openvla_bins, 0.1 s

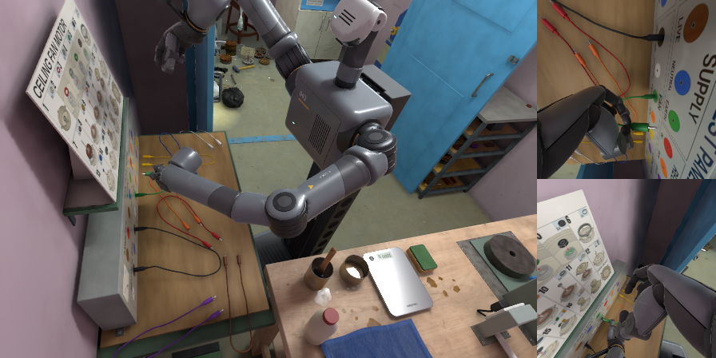R -269 -278 754, -47 82 32, -42 -53 74, 18, tips 18 22 108, 26 71 109, 6 44 75, -13 40 67. L -378 -16 1006, -77 -30 56, -15 -77 -62, 0, tips 16 -35 108, 24 -49 109, 6 -45 65, -13 -42 58. Base. Camera 951, 16 -66 -74

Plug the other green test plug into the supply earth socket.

128 128 128 128 128 128 49 128 128 128 128 128 128 128 128 128 128 128 128 120 130 131 129 131 122 0 128 128 128 128 128 128 128 128 128 128 128 128 128 128 128
